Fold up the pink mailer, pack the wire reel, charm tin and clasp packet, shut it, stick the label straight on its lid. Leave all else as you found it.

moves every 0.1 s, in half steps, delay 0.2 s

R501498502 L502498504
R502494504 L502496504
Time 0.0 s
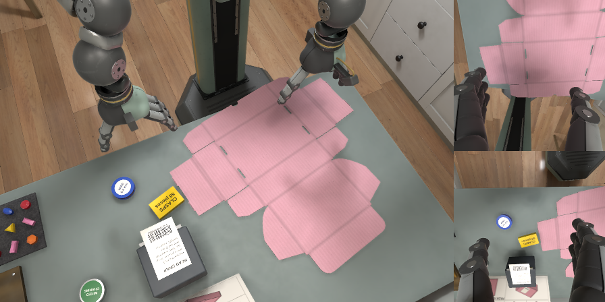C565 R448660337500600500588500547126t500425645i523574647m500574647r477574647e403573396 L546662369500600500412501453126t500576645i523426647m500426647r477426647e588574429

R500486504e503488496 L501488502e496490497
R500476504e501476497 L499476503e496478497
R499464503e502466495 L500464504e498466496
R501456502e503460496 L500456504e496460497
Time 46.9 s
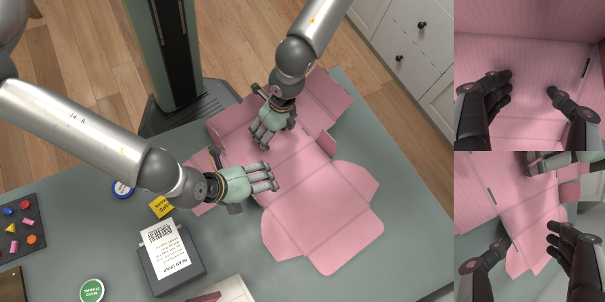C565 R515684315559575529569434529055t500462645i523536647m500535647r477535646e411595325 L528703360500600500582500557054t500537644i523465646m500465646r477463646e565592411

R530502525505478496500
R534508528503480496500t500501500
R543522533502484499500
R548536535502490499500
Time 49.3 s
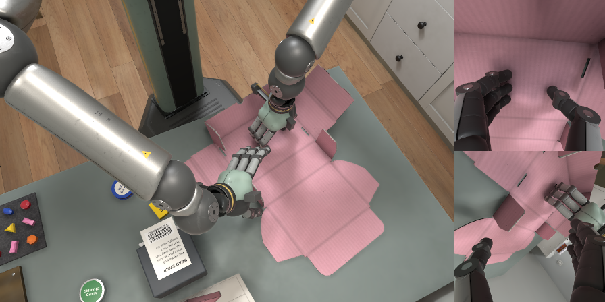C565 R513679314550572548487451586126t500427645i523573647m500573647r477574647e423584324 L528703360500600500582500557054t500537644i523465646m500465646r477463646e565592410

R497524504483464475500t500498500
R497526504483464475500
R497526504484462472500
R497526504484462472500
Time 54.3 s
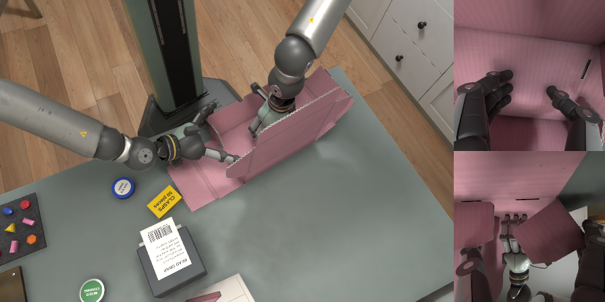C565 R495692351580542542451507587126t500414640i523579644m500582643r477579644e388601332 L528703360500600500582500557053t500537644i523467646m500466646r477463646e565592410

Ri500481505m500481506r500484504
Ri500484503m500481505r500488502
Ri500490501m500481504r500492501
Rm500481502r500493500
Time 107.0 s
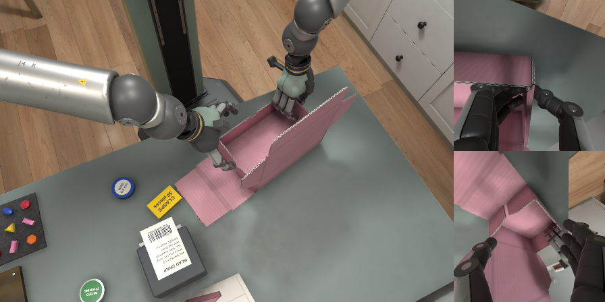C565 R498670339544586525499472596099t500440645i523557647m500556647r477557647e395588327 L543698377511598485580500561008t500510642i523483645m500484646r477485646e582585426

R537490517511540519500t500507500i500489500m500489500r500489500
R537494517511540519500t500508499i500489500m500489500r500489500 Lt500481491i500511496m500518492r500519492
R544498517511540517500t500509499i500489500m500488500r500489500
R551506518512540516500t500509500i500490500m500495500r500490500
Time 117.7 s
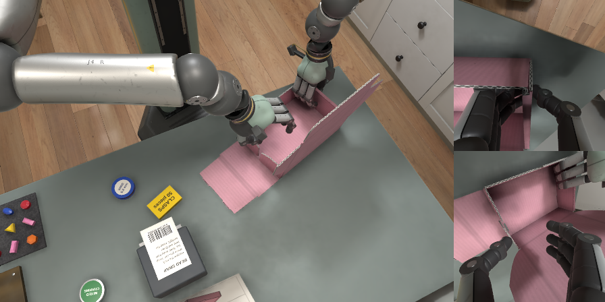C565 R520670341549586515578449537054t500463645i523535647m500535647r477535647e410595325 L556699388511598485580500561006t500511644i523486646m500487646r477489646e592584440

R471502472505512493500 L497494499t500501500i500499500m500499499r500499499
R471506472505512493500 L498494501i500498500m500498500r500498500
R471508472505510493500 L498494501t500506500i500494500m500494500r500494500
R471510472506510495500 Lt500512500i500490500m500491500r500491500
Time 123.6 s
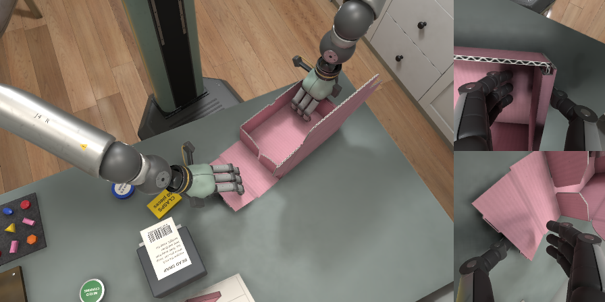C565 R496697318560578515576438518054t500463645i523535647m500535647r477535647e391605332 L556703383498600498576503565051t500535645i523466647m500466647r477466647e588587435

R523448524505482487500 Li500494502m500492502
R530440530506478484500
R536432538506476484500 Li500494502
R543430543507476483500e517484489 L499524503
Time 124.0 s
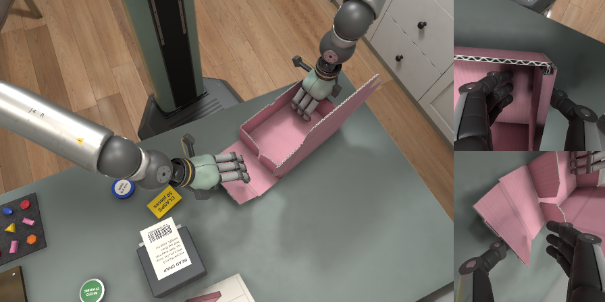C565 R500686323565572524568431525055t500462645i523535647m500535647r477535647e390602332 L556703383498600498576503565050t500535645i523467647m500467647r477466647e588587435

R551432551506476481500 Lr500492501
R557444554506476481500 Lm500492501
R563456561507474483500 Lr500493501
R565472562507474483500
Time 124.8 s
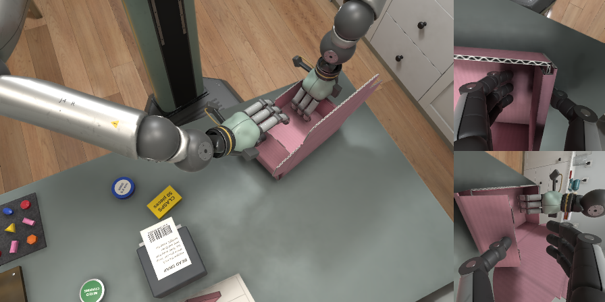C565 R521664343566555551540416538055t500463645i523535647m500535647r477535647e401600328 L556703383497600498576503565050t500535645i523467647m500467647r477466647e588587435

R483478484485500516500
R494492492t500499499 Lr500494501
hold
hold
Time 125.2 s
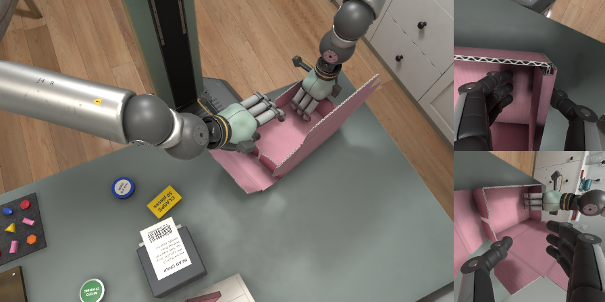C565 R516657339560566545548425546054t500464645i523535647m500535647r477535647e400594326 L556703383498600498576503565050t500535645i523466647m500467647r477466647e588587435

Li500495501
Li500495502
hold
R500502500 Lr500495502
hold
Li500495502
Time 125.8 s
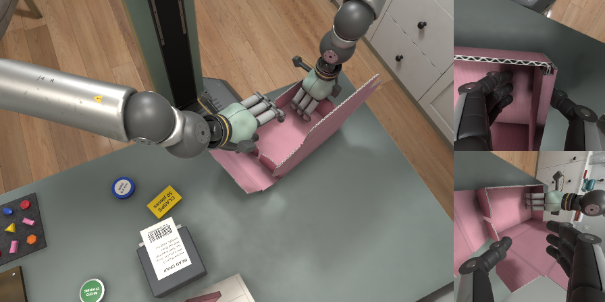C565 R516657339560566545548425546055t500463645i523535647m500535647r477535647e400594326 L556703383498600498576503565050t500535645i523467646m500467646r477466646e588587435

hold
hold
R466518481505500493500e470502508 Lm500493502
R432536460513500485500e443512519 Lr500495501
R417546453516500483500e445516520
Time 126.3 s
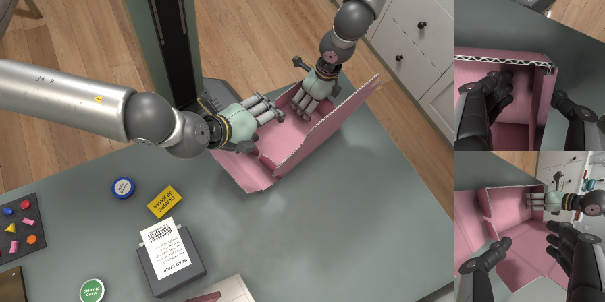C565 R515657339560565546548425545055t500463645i523535647m500535647r477535647e398594327 L556703383498600498576503565051t500535645i523467647m500466647r477467647e588587435

R418550455515498486500
R427554460 Lm500494501
R432558464503500496500
R435564467500500500500
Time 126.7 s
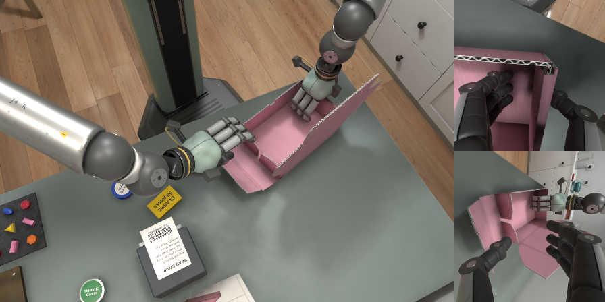C565 R497667329566554552539416537055t500463645i523535647m500535647r477535647e388597331 L556703383498600498576503565050t500535645i523467647m500467647r477467647e588587435

R443570470497500504500
R459582475495500507500
R477586485491502509500
R492554493
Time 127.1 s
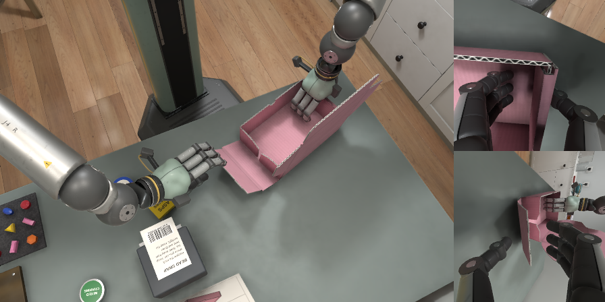C565 R483682321566554552539416538055t500463645i523535647m500535647r477535647e389601332 L556703383498600498576503565050t500535645i523467647m500467647r477467647e588587435

R498520501497500504500
hold
hold
hold
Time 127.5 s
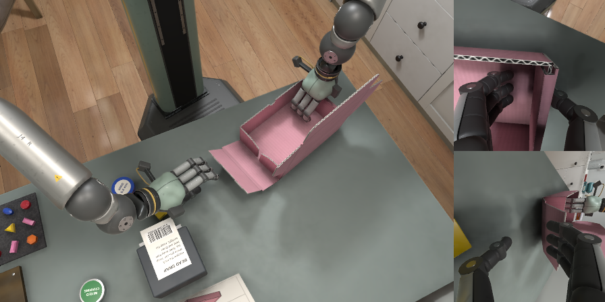C565 R481692320564558550542419541055t500463645i523535647m500535647r477535647e391603332 L556703382498600498576503565050t500535645i523467647m500467646r477467646e588587435

R502498499
Li500494502m500493502
R504498498
R503498501 Li500493502
R503498501
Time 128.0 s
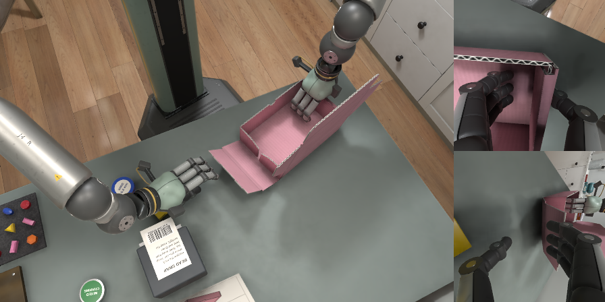C565 R481692320564558549542419541055t500463645i523535647m500535647r477535647e391603331 L556703382498600498576503565050t500535645i523467647m500467647r477467646e588587435

Lr500496502
hold
R515500513497500504500
R539500534493500508500 Li500493501
R553494545
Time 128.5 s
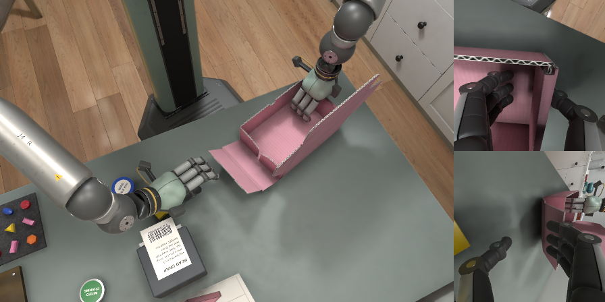C565 R483692321564559549543420541055t500463645i523535647m500535647r477535647e391603331 L556703382498600498576503565050t500535645i523467647m500467647r477467647e588587435

R552482544503500496500e508502498
R546474540511500490500
R542472537512500488500
R550474543510500488500 Li500492501
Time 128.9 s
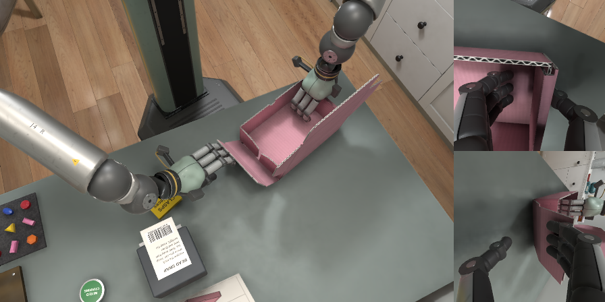C565 R492689329564560549543420541055t500463645i523535647m500535647r477535647e392603331 L556703383498600498576503565050t500535645i523467646m500467647r477467647e588587435

R561480553i500501500
R565484555500500500500
R555488549495500504500 Lr500495501
R542494537490500512500i500502500
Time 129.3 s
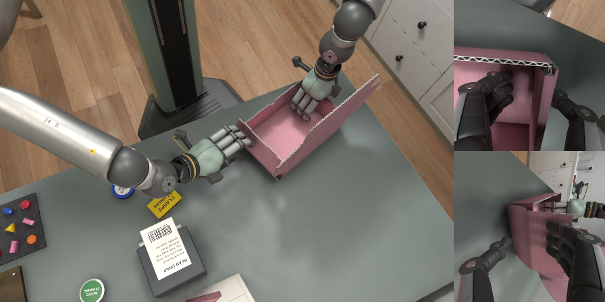C565 R506684341567553552538415537055t500463645i523534646m500535647r477535647e395607331 L556703382498600498576503565050t500535645i523466646m500467647r477467647e588587435

R532500529483502519500 Li500495501
R519504517482502518500 Li500495502
R508504507489500510500 Lr500496501
Ri500502501 Li500496502
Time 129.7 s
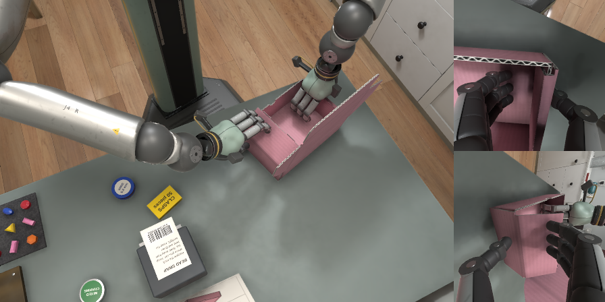C565 R513683347561565546547424545055t500463645i523535646m500535647r477535647e401606330 L556703383498600498576503565050t500535645i523465646m500467647r477467647e588587435

hold
hold
R504506505488502512500t500503500i500497500m500496500r500496500
R509512509476504523500t500505500i500495500m500495500r500495500e534482488 Li500496501
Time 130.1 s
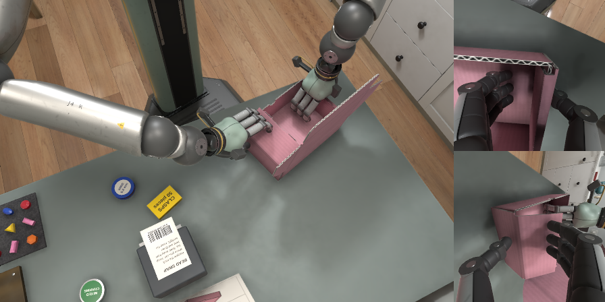C565 R513684347560567545548426546055t500463645i523536647m500535647r477535647e401606329 L556703382498600498576503565050t500535645i523466647m500467647r477467647e588587435

R511514508470504526500i500495500m500495500r500495500e547480486 Li500497501
R507516505471502527500t500505500i500495500m500495500r500494500e554484487
R506518504471502527500t500505500i500495500m500495500r500494500e564486489
R504518505471504527500t500505500i500494500m500495500r500494500
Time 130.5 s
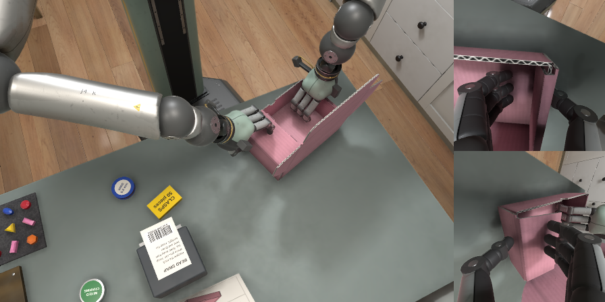C565 R514687348547583529561446557046t500467645i523535647m500531647r477530647e410602327 L556703382498600498576503565050t500535645i523466647m500467647r477467647e588587435

R504518503471504527500t500505500i500499500m500499500r500494500
R504518503473502526500t500505500r500494500 Li500498501
R504518503473502526500t500505500r500499500 Li500498502
R503522501471504527500t500505500
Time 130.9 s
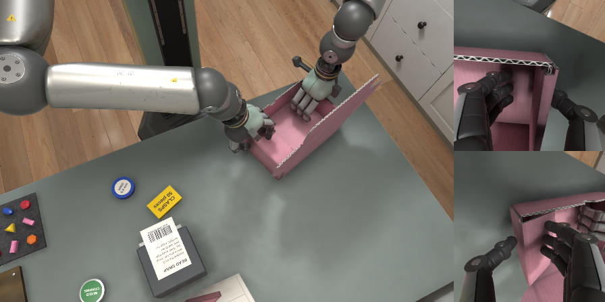C565 R514691349529595509571472565038t500472645i523532647m500528647r477523647e425600326 L556703382498600498576503565050t500535645i523466647m500467647r477467647e588587435

R503520501474504524500t500501500i500499500m500499500r500499500 Li500499502m500492501
R501518502478502519500t500504499i500496499m500496499r500494499
R496514497487500511500i500495499r500493499
R494512496t500504499m500496499r500495499
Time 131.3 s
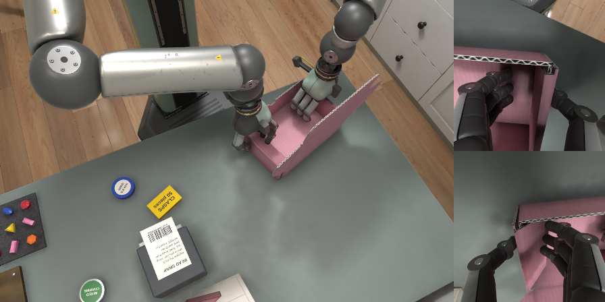C565 R514695349513599490575497566035t500475645i523532647m500528647r477523647e442599329 L556703382497600498576503565050t500535645i523466647m500467647r477467647e588587435

R493510495497500499500t500504499i500497500m500497500r500496499 Li500500501m500494501
R494508496r500496499
R496506497499502498500i500498500m500498500r500495499 Lm500495501
R496506497 Li500500501
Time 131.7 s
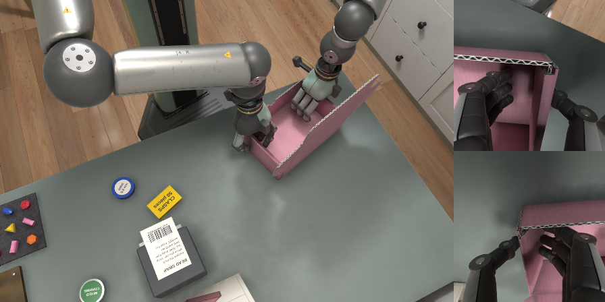C565 R514696348512598487575500566027t500479644i523528646m500524646r477521646e443600329 L556703382497600498576503565052t500535645i523466647m500465647r477467646e588587435

R496504497500500500500t500501500 Lm500496501
R496504497
Li500501502
R499500498500500500500 L500500500500500500500m500497502
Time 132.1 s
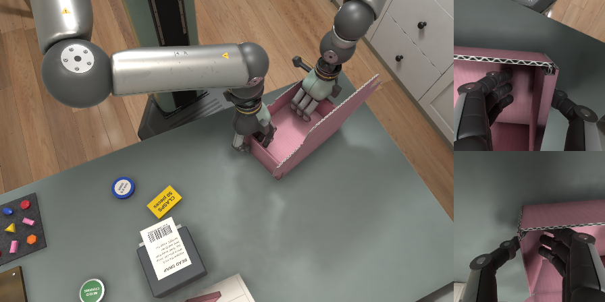C565 R514697348513598486575499566026t500481643i523527646m500524646r477521646e442600329 L556703382497600498576503565052t500535645i523466646m500465646r477467646e588587435

hold
Rt500502500i500498500m500498500r500495500 Li500502500m500502500r500500501
Rt500504499m500497500 Li500501499m500504499r500503499
Rt500505499i500497500
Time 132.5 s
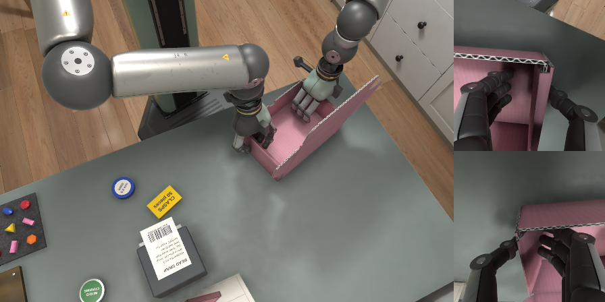C565 R514697347513598486575499566025t500480644i523526646m500523646r477519646e442600329 L556703382496600498576505565054t500535645i523467648m500463648r477463648e589587436

Rt500506498i500497499m500496499r500494498 L500490504i500500499m500503499r500503499
Rt500507498i500497499r500493498 L500452509503498492500
Rt500508497i500497499m500496499r500493498 L501416511502498490500
Rt500509497m500496499e503500501 L504404509497498495500e511438519
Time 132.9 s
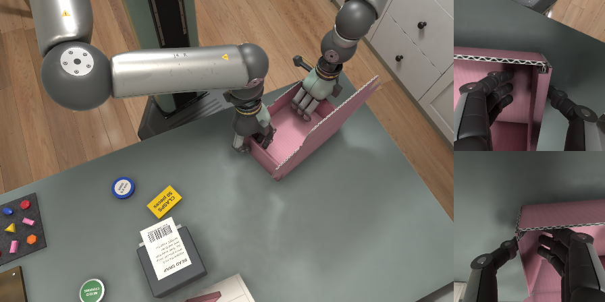C565 R514697347513598486575499566023t500481644i523524646m500521646r477518646e442600329 L556699383499600499576502566050t500535645i523467647m500467647r477466647e589585436

Ri500497499r500492498 L504410500494498501500
Rt500510497m500495499 L490428474488500508500
Rt500511496i500496499r500491498 L473452449483502515500
L460476431480502519500
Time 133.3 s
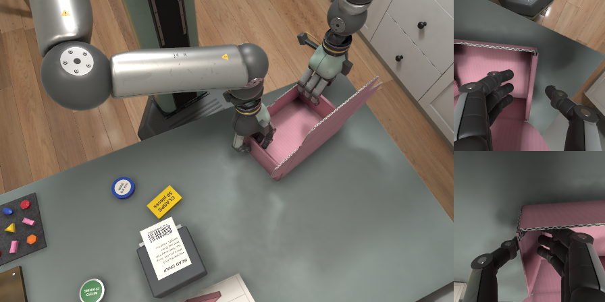C565 R514697348513598486575499566021t500482644i523523646m500521646r477518646e442600329 L556680381499600493575506566050t500535645i523467647m500467647r477467647e592573441

Rt500512495i500495499m500494498r500490497 L454494422479500521500
L447502419479500521500e490528478
Rt500514495i500494499m500493498r500489497 L446508422482500518500e483530468
L444518425486500511500e473534458
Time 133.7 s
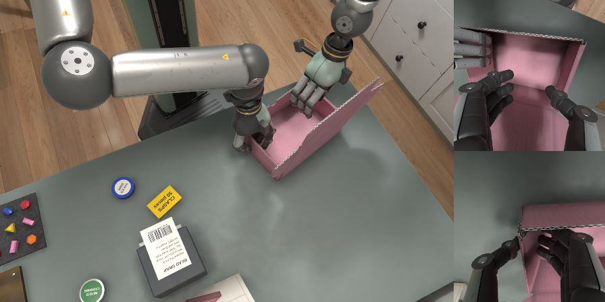C565 R514697347513598486575499566020t500483643i523523646m500520646r477517647e442600329 L546677364484596478573526563050t500535645i523467647m500467647r477467647e591577439

Rt500515494i500494499m500492498r500488496 L442526430490500507500e464536444
Rt500516494i500493499m500491498r500487496 L438532432e453534434
Rt500516493i500492498r500486495 L444532445496500502500e452530441
Rt500517493i500491498m500491498 L468518471
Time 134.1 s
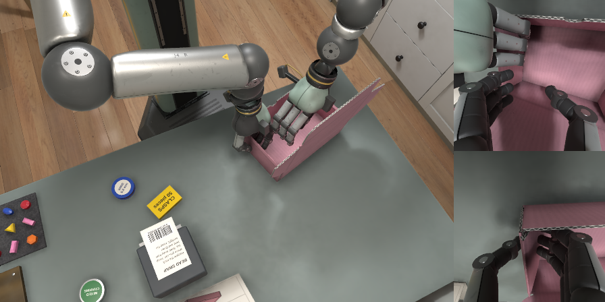C565 R514697347513598486575499566017t500484643i523522646m500519646r477517647e442600329 L534683348478593472571535561050t500535645i523467647m500467647r477467647e583584427

Rt500517492m500490497r500485495
Rt500518491i500490497m500489496
Rt500519491i500490497m500489496r500485494
hold
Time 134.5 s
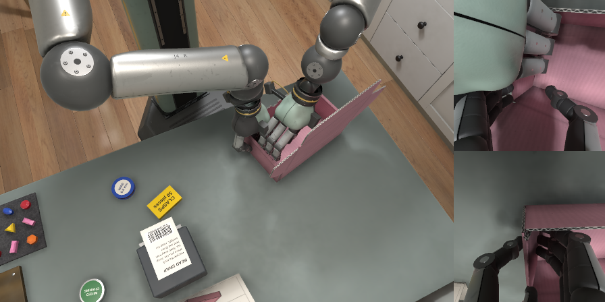C565 R514697347513598486575499566014t500486643i523521646m500518646r477515647e442600329 L530685344477593471571536561050t500535645i523467647m500467647r477467647e580586423

Rt500519491i500489496m500489496r500484493
Rm500488496r500483493
R499498503
Rt500519490i500488496m500487495r500482492 L500500504
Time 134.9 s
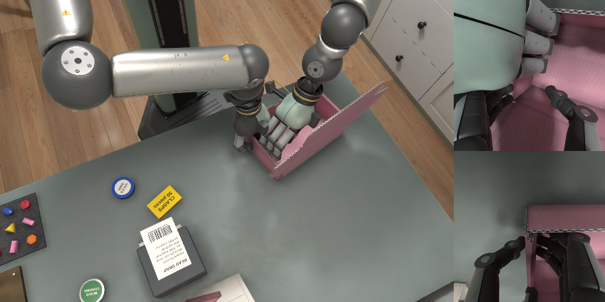C565 R514697347513598486575499566011t500488642i523520646m500517646r477514647e442600329 L530685344477593471571536561050t500535645i523467647m500467647r477467647e580586423

hold
Rt500520489i500487496m500486495r500482492
hold
Rt500521489i500487496m500486495r500481492
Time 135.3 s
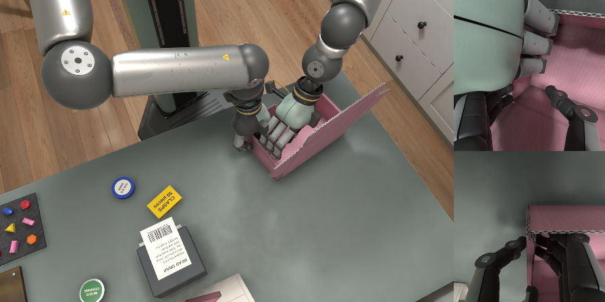C565 R514697348513598486575499566009t500489642i523519646m500516646r477513646e442600329 L530685344477593471571536561050t500535645i523467647m500467647r477467647e580586424

hold
hold
hold
Rt500519490i500486495m500486494r500481491
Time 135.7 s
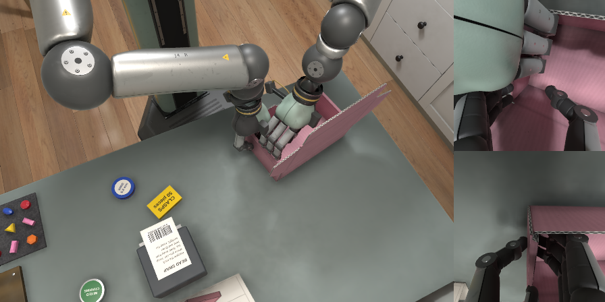C565 R514697348513598486575499566007t500491641i523518646m500515646r477512646e442600329 L530685344477593471571536561050t500535645i523467647m500467647r477467647e580586424

Ri500487495r500482491
R499500503t500513495i500490497m500489496r500485494 L500504500500506500500
R499502503t500508497i500493498m500492497r500488495 L501512497500516500500
R498504501t500505499i500495498m500494498r500490495 L501518497500514500500
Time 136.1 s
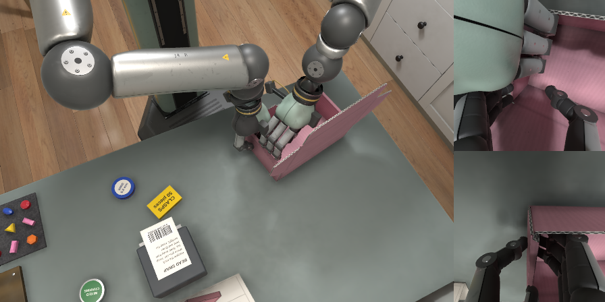C565 R514697348513598486575499566007t500491641i523518646m500515646r477512646e442600329 L530686344477593471572536559050t500535645i523467647m500467647r477467647e580586423

R498504501t500504499i500496498m500495498r500491496 L502520499
R498504501t500503500i500497499m500497499r500492497 L504520505
Rt500502500i500498499r500493497 L509528509
R500506500i500499499m500498499 L510536511503500496500m500501500
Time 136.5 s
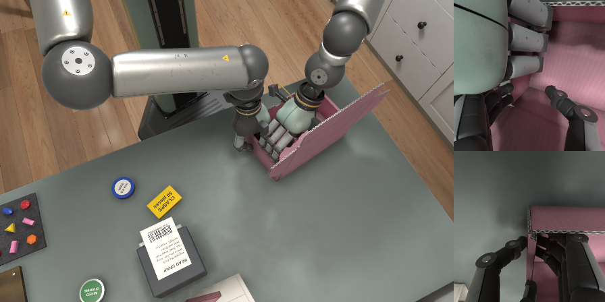C565 R514698348513598486575499566008t500489643i523518646m500515646r477512646e442600329 L530688343474593472575537554051t500535645i523466646m500466647r477467647e579588423

R500508500t500504499i500499500m500498500 L512544512i500504502
Ri500499500r500495499 L510544511m500504500r500503500
Rr500496499 Li500509502m500507500r500505500
Rm500499500 Li500512501m500509500r500507500
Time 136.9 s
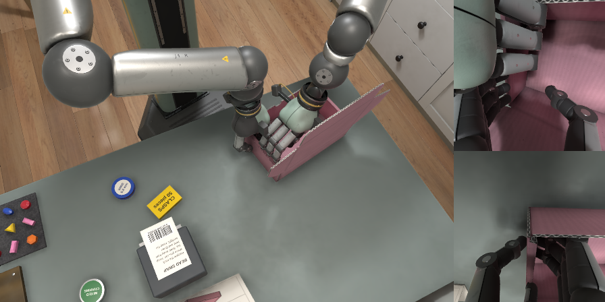C565 R513699348513598486575499566007t500488643i523517645m500513645r477509645e442601330 L531690344471591471575541553057t500535645i523459646m500460646r477462647e581590425

Ri500499500 Li500514501m500511500r500508499
Li500516501m500512500r500509499
Li500517500m500514500r500510499
Li500518500m500514500r500511499
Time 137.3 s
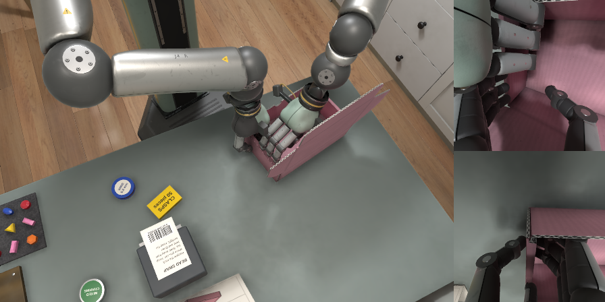C565 R513699348513598486575499566007t500488644i523516645m500513646r477509645e442601330 L531690344470591470574542552056t500535645i523459646m500461646r477462647e581590425

Rt500513495i500495499m500494498r500491497 L503530507i500519500m500514500
Rt500522488i500489496m500489495r500486494 L498520505i500520500m500515500r500503500
Rt500525486i500488496m500487495r500484493 L495512503i500521499m500515499r500497501
R500500500i500488496m500487495r500483493 L494508501506498488500m500514499r500495501
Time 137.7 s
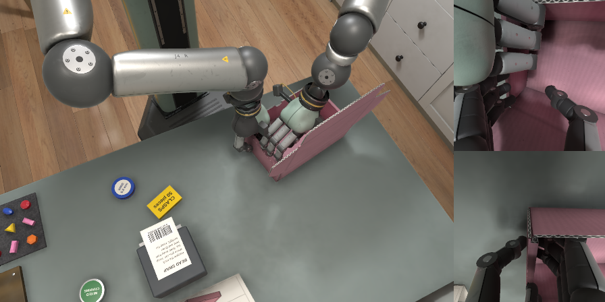C565 R514699348513598486575499566004t500490643i523514645m500512645r477509646e442601330 L531689343470591471574541553052t500535645i523463647m500465647r477472646e581590425

Rr500483492 L497508504i500517498m500511498
Ri500488495
Li500512498m500505499
Li500511498
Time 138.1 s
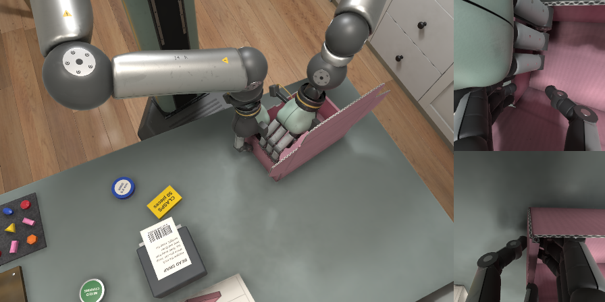C565 R514699348513598486575499566004t500490643i523514645m500512645r477509646e442601329 L529688342472592472575539554044t500535645i523470647m500473647r477468647e579589423

Li500510498m500502499
Lm500501499
Rt500523487 Li500509498m500500499
Rt500518491i500492497m500491496r500486494 L507520510m500499500
R500502500t500512495i500495498m500494498r500490496 L512528512i500509498m500499500
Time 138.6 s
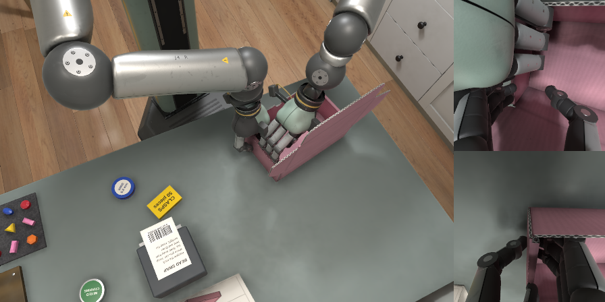C565 R514699348513598486575499566004t500490643i523514645m500512645r477509646e442601329 L530688343473592472575538554045t500535645i523469647m500472646r477467647e579589423

Rt500508497i500497499m500496499r500492497 L513536514m500499500
R500504500t500506498i500499500m500498499r500493498 L516544515m500500501
Rt500504498i500499500m500498499r500494498 L513544514
Rt500503499i500500499m500499499r500495498 Li500516499
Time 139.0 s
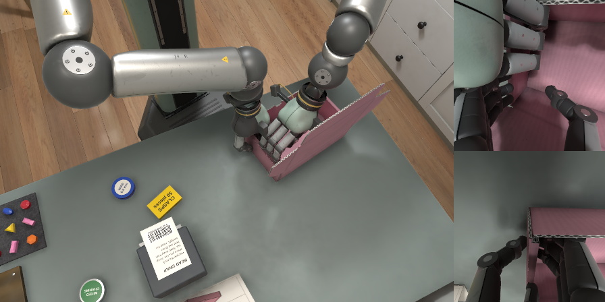C565 R514699348513598486575499566005t500489644i523515645m500512646r477509646e442601330 L531689343471591471574540553052t500535645i523463646m500465646r477466647e580590425

Rt500502500i500500499m500499500 Li500518499
Ri500501500r500496499 L507540510i500520499m500506501r500503499
Rt500502499m500500501r500497499 Li500521498m500507501r500504499
Li500522498m500508501
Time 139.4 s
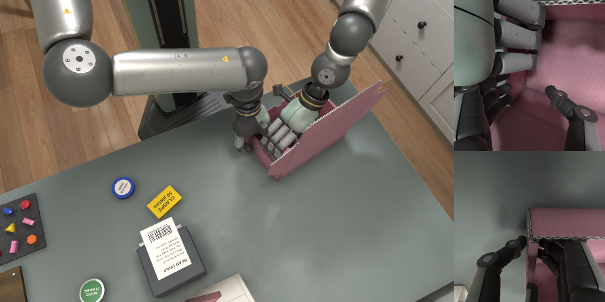C565 R514699348513598486575499566007t500488644i523515645m500513646r477509646e442601330 L531690344470591470574542553054t500535645i523461646m500464646r477464647e581590425

Rt500503499m500499500 Lt500499500i500514499m500504501r500501500
Rt500501500r500498500 L504536509t500496500i500504500m500501501r500503500
R500498500t500500501m500500499r500499500 L503530505t500495500i500501500m500500501r500506500
R500496500t500499500m500501500r500501500 L497524504t500495500i500501500m500500501r500504500
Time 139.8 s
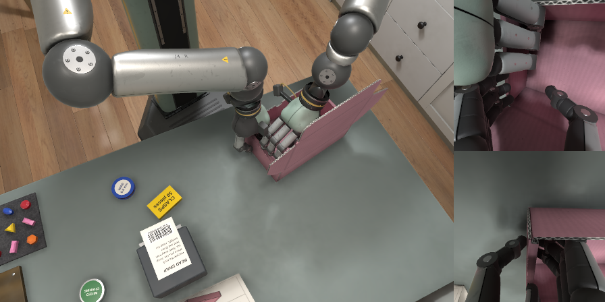C565 R514699348513598486575499566007t500488644i523516645m500513646r477509646e442601330 L531690344470591470574542553055t500534645i523459646m500462646r477468646e581591426

R501494502i500501500 L496516502t500495500i500501500m500501501r500504500e482494476
R501492502t500499499i500502500m500502500r500502500 L494506501t500495500i500501501m500501501r500504501e482490477
R499492503t500499499i500503500m500503500r500503500 L491494500t500495500i500501501m500501501e483488479
R499492503t500494499i500508500m500506500r500507500 L495476504505498491500t500498500i500502501m500502501r500499500e490480485
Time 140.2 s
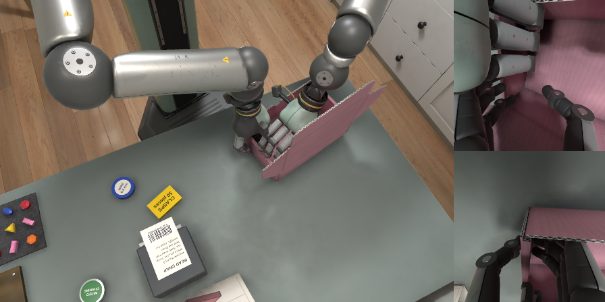C565 R514698347513598486575499566011t500485645i523516645m500514646r477510646e442601329 L531690344472592472575539554055t500528645i523454646m500455646r477473646e580590424

R498492505t500489499i500511500m500509500r500512500 L503454516505498491500t500494498i500505500m500504500r500502499e503466496
R496478502502502499500t500488500i500513501m500512500r500514500 L521442539505500487500t500494498i500505500m500505500r500503499e516452515
R496458500505504496500t500488500i500513501m500513500r500514500 L538442564507500483500t500500501i500500499m500500499r500501500e525446528
R486438494509508491500t500488501i500513501m500513501r500513501 L548446572508506480500t500502501i500501500m500502500r500501500e525446533
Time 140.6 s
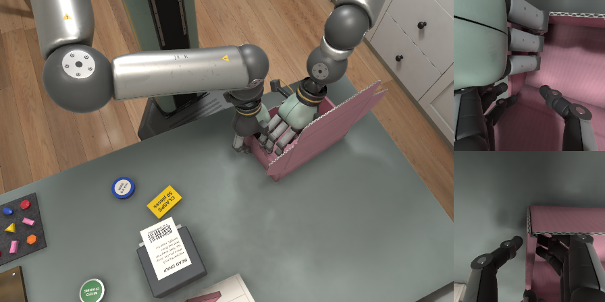C565 R513696348513598487575498566028t500477644i523527646m500522646r477521646e441600329 L533682347479594475577532555046t500523644i523458647m500459647r477476646e582582425

R469422486513510489500t500488500i500512500m500512500r500513500 L550452571508514480500t500502501i500505500m500505500e519444531
R443430470513510494500t500487500i500512500m500512500r500514500 L546460567509526482500i500513500m500509500r500501500e517452530
R417456467511506499500t500487500i500512500m500512500r500513499 L537464549506534484500i500510500m500511500e512460525
R405484468507504505500t500489500i500509500m500509500r500509500 L533470535503536488500i500508500m500511500e508466521
